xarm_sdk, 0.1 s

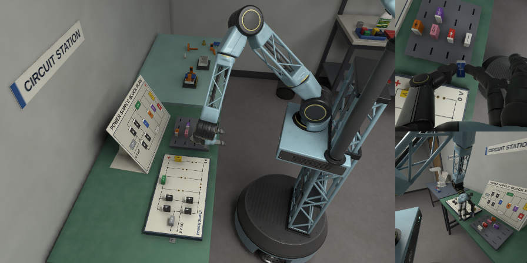R 540 181 95, 20 -55 -81, -91 -40 5, 11, tips 0 -19 175, 30 103 172, 0 15 177, -30 103 172. Camera 243 1141 1127, 23 -68 -70, -94 -35 2
arm.set_servo_cartesian([539.6, 181.4, 94.8, 176.5, -35.5, -64.1])
arm.set_gripper_position(60)
arm.move_thumb(0.0, -18.7, 174.9)
arm.move_index(30.3, 103.0, 172.4)
arm.move_middle(0.0, 15.4, 177.3)
arm.move_ring(-30.3, 102.9, 172.3)

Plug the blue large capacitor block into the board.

arm.set_servo_cartesian([533.4, 214.8, 96.8, 176.9, -35.6, -54.3])
arm.set_gripper_position(0)
arm.move_thumb(0.0, 10.0, 160.4)
arm.move_index(30.3, 98.0, 175.3)
arm.move_middle(0.0, -27.9, 150.5)
arm.move_ring(-30.3, 95.0, 175.5)
